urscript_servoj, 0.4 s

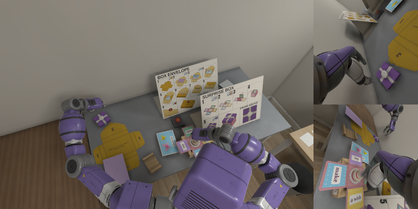R joints 100 46 -65 118 82 -66 -27, 479 -54 109, 29 -3 -96, 3 100 -2, 0, tips 21 44 80, 17 47 124, 6 43 75, -10 40 66. L joints 86 66 -26 58 91 -80 -79, 564 542 132, 29 21 -93, -59 80 0, 31, tips 15 -15 124, 15 -79 125, 6 -44 74, -10 -40 66. Torso joints 386. Base. Camera 15 102 1080, 56 9 -83, 16 -99 0
servoj([1.7409, 0.8092, -1.1361, 2.0548, 1.4242, -1.1486, -0.4640]) # right
rq_move(255) # right
set_thumb([0.021, 0.044, 0.080]) # right
set_index([0.017, 0.047, 0.124]) # right
set_middle([0.006, 0.043, 0.075]) # right
set_ring([-0.010, 0.040, 0.066]) # right
servoj([1.4985, 1.1433, -0.4549, 1.0052, 1.5804, -1.3897, -1.3773]) # left
rq_move(172) # left
set_thumb([0.015, -0.015, 0.124]) # left
set_index([0.015, -0.079, 0.125]) # left
set_middle([0.006, -0.044, 0.074]) # left
set_ring([-0.010, -0.040, 0.066]) # left
set_torso([0.386])
set_base([0.000, 0.000, 0.0000])

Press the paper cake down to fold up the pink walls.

servoj([1.7475, 0.8163, -1.1778, 2.0567, 1.4114, -1.1124, -0.4612]) # right
set_thumb([0.022, 0.044, 0.081]) # right
set_index([0.017, 0.048, 0.125]) # right
servoj([1.5016, 1.1432, -0.4550, 1.0048, 1.5795, -1.3914, -1.3768]) # left
set_thumb([0.015, -0.015, 0.125]) # left
